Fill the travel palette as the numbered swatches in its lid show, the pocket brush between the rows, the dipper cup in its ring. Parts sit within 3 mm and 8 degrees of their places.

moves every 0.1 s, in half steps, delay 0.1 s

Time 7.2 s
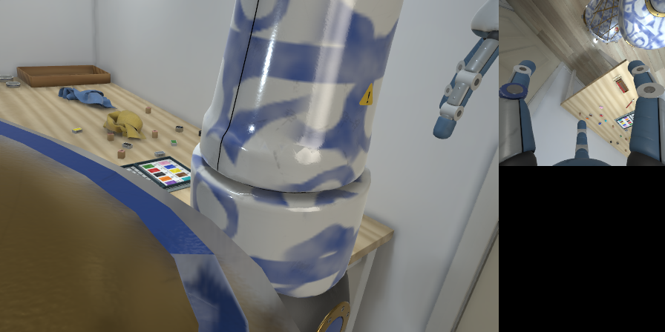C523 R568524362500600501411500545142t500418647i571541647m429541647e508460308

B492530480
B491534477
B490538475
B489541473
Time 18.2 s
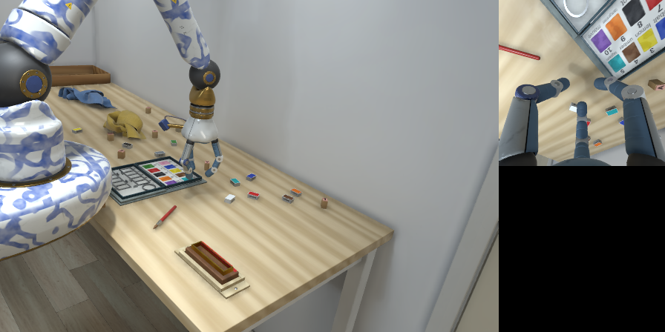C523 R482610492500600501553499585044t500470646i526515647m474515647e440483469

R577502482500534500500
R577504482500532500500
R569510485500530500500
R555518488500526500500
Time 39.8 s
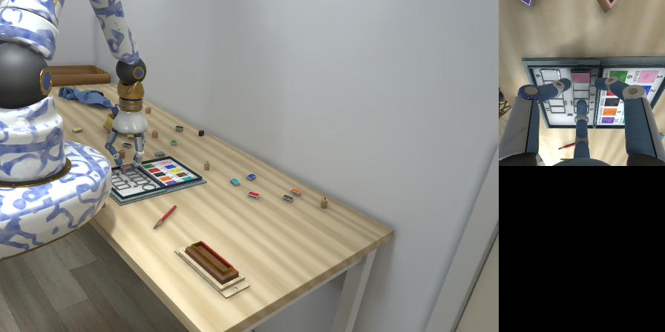C523 R433614511500600500598500522042t500471647i527516647m477513646e408481478

R586480511500492500500i499499500
R596490512500492500500m499501500
R600498514500492500500
R600500514500492500500
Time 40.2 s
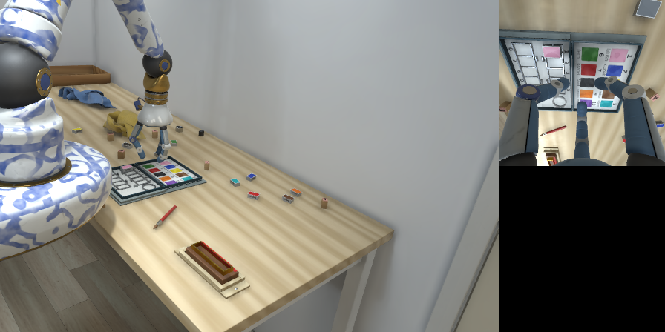C523 R452610514500600500596500527044t500470647i526515647m475515646e419484480

R602500514500492500500m499500500e550530515
R600500514502492500500
R600502514502492498500
R602502512502492498500
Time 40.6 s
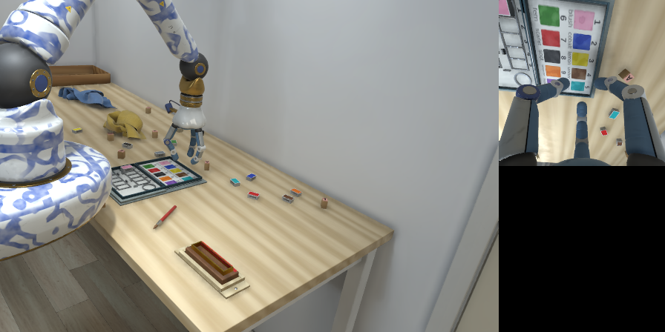C523 R474610517500600500594500533044t500470647i526515647m474515646e431491483

R600500514500492500500
R600500514500492500500
R600500514502492498500
R598502514502492498500
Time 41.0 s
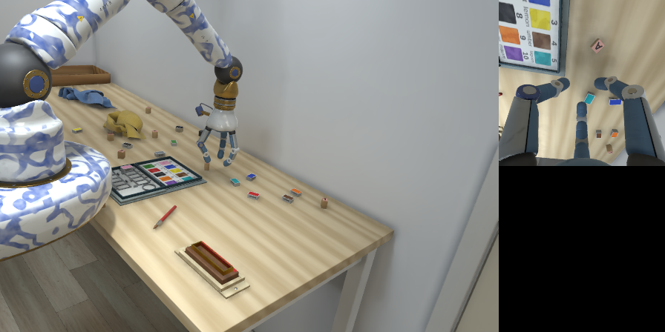C523 R497610520500600500592501539044t500470647i526515647m474515646e445501484

R594504512502492500500
R581512510502494500500
R563518510502496498500
R539524506502496498500
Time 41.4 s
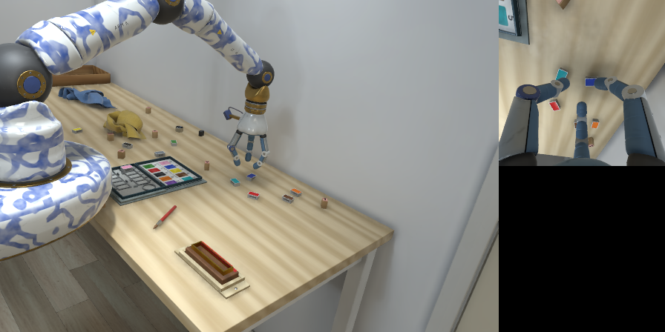C523 R516612523499600500590501544044t500470647i526515647m474515646e457515483

R519526504
R508516501
hold
hold
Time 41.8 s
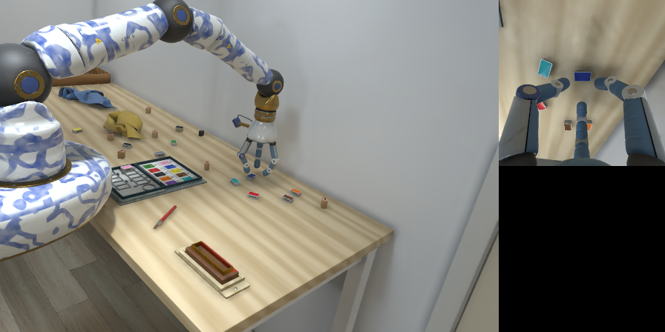C523 R520616523500600500589500545044t500470647i526515647m474515646e459519483

hold
hold
R498510502
R498520502498500500500
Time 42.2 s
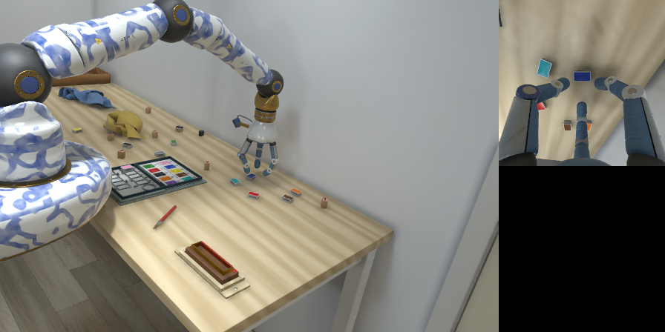C523 R520616524500600501589500545044t500470647i526515647m474515646e459519483

R498524502
R498524502t500503500i498498500m502499500
R500518500t500505500i496497500m504498500
R500510500t500505500i496497500
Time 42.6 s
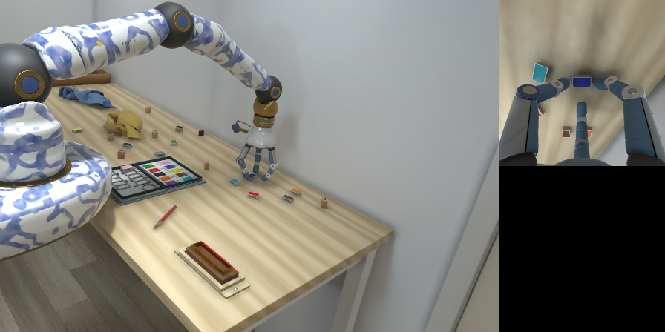C523 R519622524500600500589500545042t500471647i525514647m474515646e460523484

R500506500t500504500i496498500m504498500
Rt500503499i497498499m503498499
Rm502499499
Rt500503499i497498499m502499499
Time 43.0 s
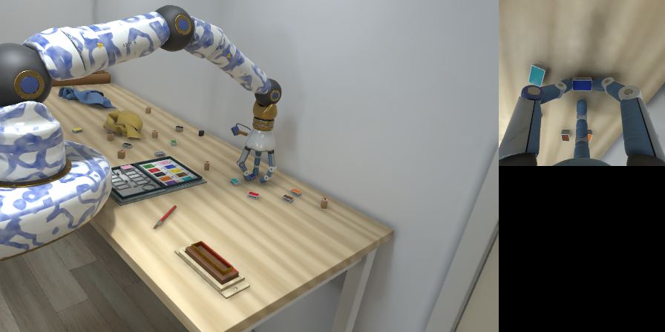C523 R520623524500600500589500545034t500476647i522513647m479512646e460523484

R500496500
R498482500i497497499
R494466499
R475454495500502500500
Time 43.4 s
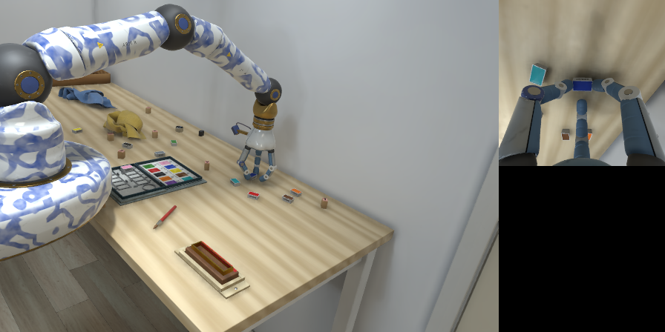C523 R519620524500600500589500545032t500476646i521513647m480512645e459520484

R453452491500506500500
R426460486500508500500
R406474482500508500500e432424505
R395486481498508500500e430432503
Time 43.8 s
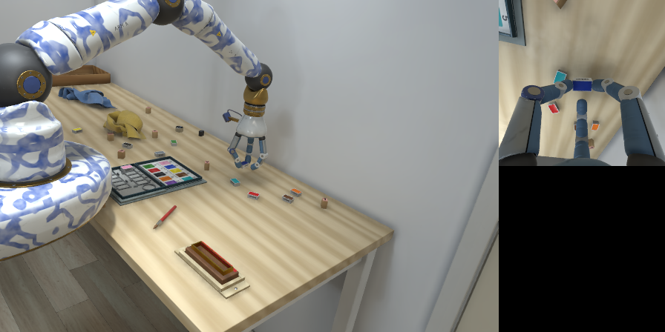C523 R507611522501600501591499541032t500476646i521513647m480512645e447504484

R391494479498508500500e436440499
R391500479498508502500e437448494
R391500479498510502500
R391498479498510502500
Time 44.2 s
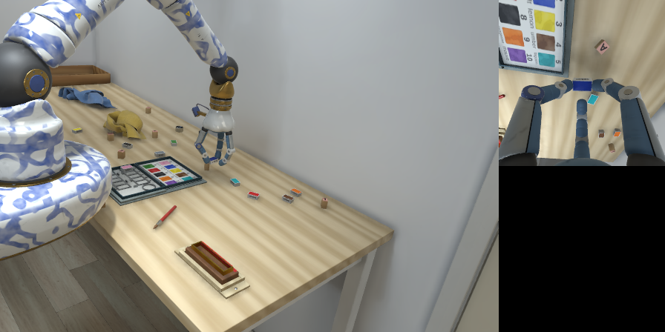C523 R483610517501600500594499535032t500476646i521513647m480512645e433491482

R391498479498508500500
R391500479498508500500
R391500479500508502500
R395498481500508502500
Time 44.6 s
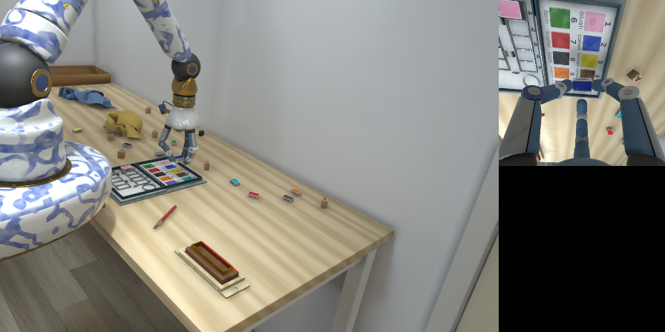C523 R459610512501600500596499529032t500476646i521513647m480512645e420483479

R399500480498508500500
R410510483498508500500
R428518485
R455524491500504502500
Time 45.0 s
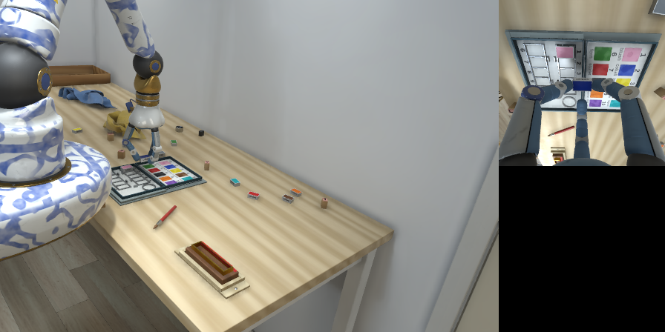C523 R438612508501600500597499523032t500476646i521513647m480512645e410480477

R477528496
R492518499
hold
hold
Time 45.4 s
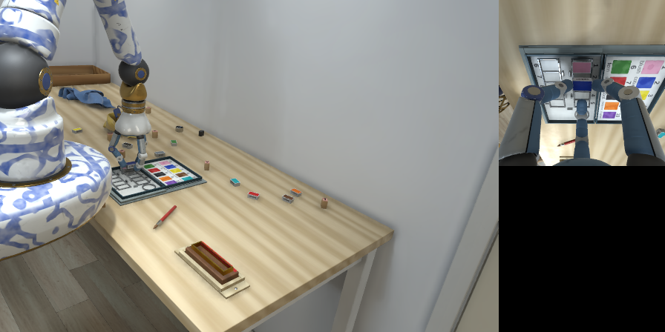C523 R433616507500600500598500522032t500476646i521513647m480512645e410482479

R500500500
hold
R500506500500498500500i499496499
R500514500
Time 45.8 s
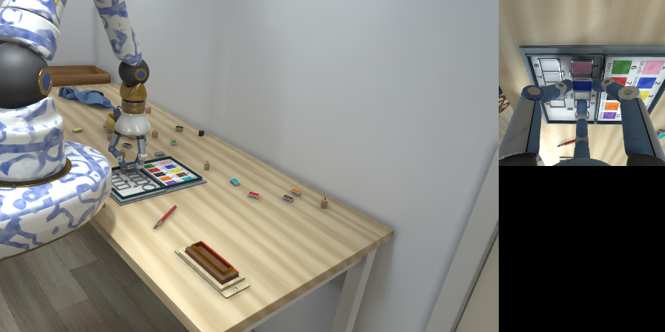C523 R433617507500600500598500522032t500476646i521513647m480512645e410482479

R500516500500498500500
R500516500
R500512500
R500506500
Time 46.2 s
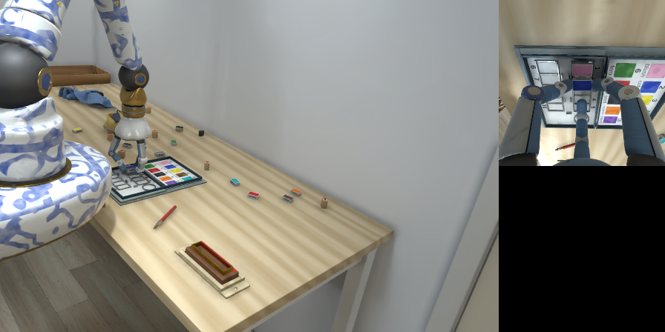C523 R433620507500600500597500523033t500476646i522512647m480512645e412484481

hold
R502502500
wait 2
Rt500501500i499499500
R502502498t500501500i499500500
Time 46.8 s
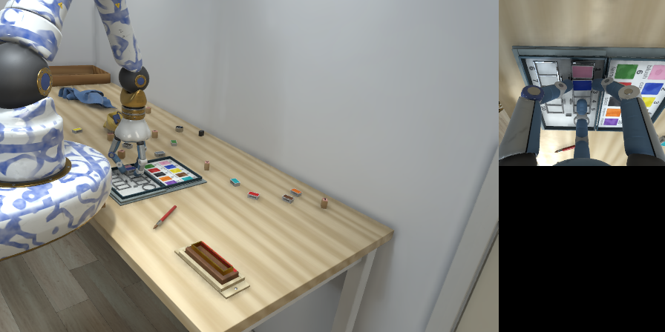C523 R433621507500600500597500523033t500476646i522512647m480512645e412484481

Rt500499500i501500500m499501500
Rt500498500i502501500m498501500
R502502500t500497500
hold
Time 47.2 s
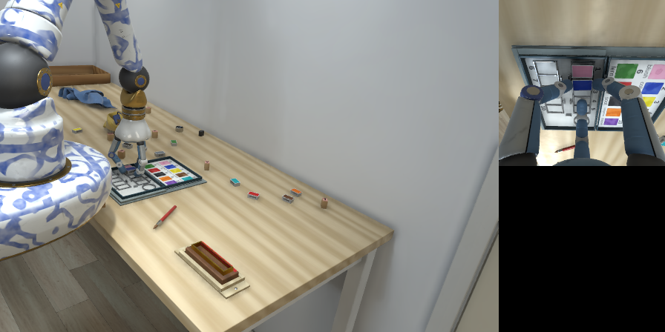C523 R434621507500600500597500523035t500475646i523513647m479512645e412484481

Ri502501500
R500500498500504500500
R500498498500506500500i503502500
R500498500500504500500
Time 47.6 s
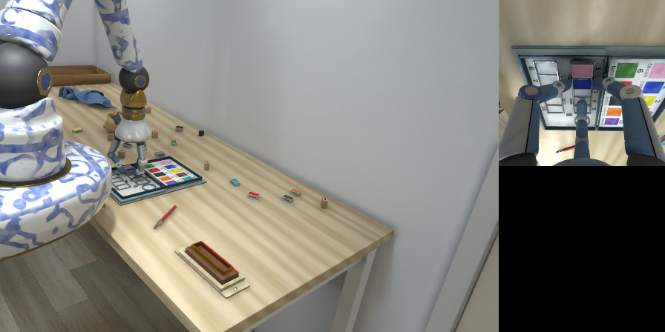C523 R434621507500600500598500521037t500473646i524513646m478513646e412484481

R500500500
hold
Ri501501501
R502498500
R500484500
R498470502t500498500i503502501m498501500
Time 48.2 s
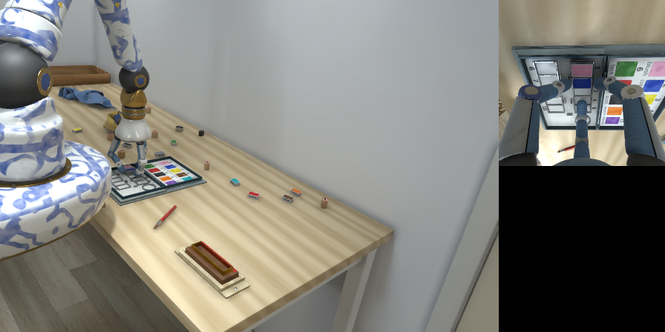C523 R434619507500600500598500520039t500473646i526514647m478513646e412483480

R484460516498498500500t500497500i501501500m497502500
R469460535498496500500m497502501
R454470557500494500500m497502501
R441484568500492500500m498501501
